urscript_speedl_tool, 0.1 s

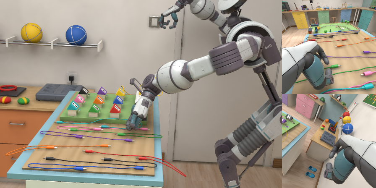R 196 287 2584, 0 100 -1, -99 1 10, 8, tips 24 38 133, 27 78 136, 8 54 93. L -34 648 1613, -48 88 -4, -9 0 100, 7, tips 24 -38 133, 27 -78 135, 9 -54 93. Base. Camera 688, 1 28 96, 100 -5 0

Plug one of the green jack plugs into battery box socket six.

speedl(in_tool([0.000, 0.000, 0.000, 0.00, 0.00, 0.00]), a=5) # right
rq_move(238) # right
set_thumb([0.000, 0.000, 0.000]) # right
set_index([0.000, 0.000, 0.000]) # right
set_middle([0.000, 0.000, 0.000]) # right
speedl(in_tool([0.025, -0.036, 0.075, -0.02, 0.05, 0.04]), a=5) # left
rq_move(249) # left
set_thumb([0.000, 0.000, 0.000]) # left
set_index([0.000, 0.000, 0.000]) # left
set_middle([0.000, 0.000, 0.000]) # left
set_base([0.000, 0.000, 0.00])
